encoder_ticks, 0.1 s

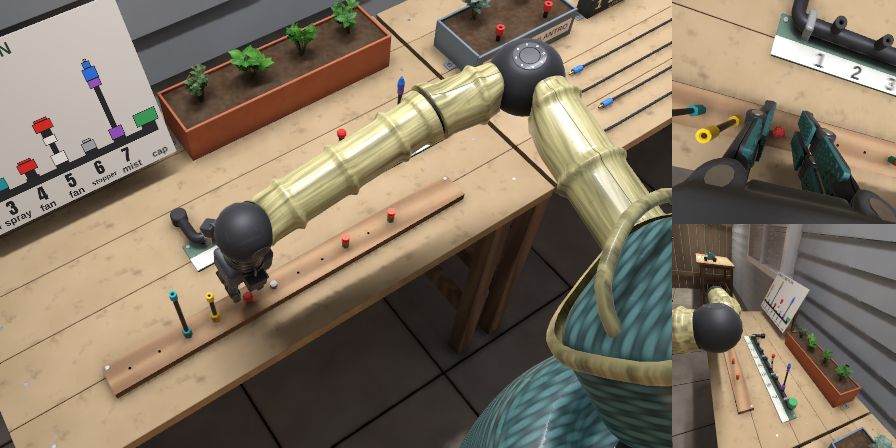R joints 98 8 80 105 80 80 -88, 629 221 69, 25 3 -97, 13 -99 1, 32. Torso joints 565. Camera -13 351 1159, 51 -25 -82, -44 -90 0
3162,2140,2957,3248,2961,2955,1042,32,565

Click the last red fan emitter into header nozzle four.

3151,2137,2944,3247,2945,2942,1049,32,566
